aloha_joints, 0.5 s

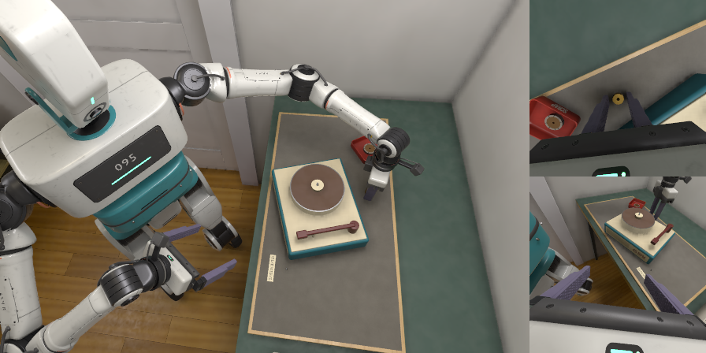R joints 45 33 -50 127 -101 76 -17, 328 35 167, -4 71 -71, 100 6 0, 128. L joints 52 62 -51 67 -107 88 24, 484 525 29, 0 0 -100, 41 -91 0, 41. Torso joints 367. Base. Camera 642 -14 963, -40 31 -86, 68 73 -6
[0.915, 1.077, -0.886, 1.178, -1.874, 1.540, 0.427, 0.32, 0.784, 0.578, -0.866, 2.222, -1.769, 1.333, -0.297, 1.00, 0.367, 0.000, 0.000, 0.000]

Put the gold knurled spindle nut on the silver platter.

[0.913, 1.075, -0.887, 1.174, -1.875, 1.536, 0.425, 0.01, 0.784, 0.578, -0.866, 2.222, -1.769, 1.333, -0.297, 1.00, 0.367, 0.000, 0.000, 0.000]
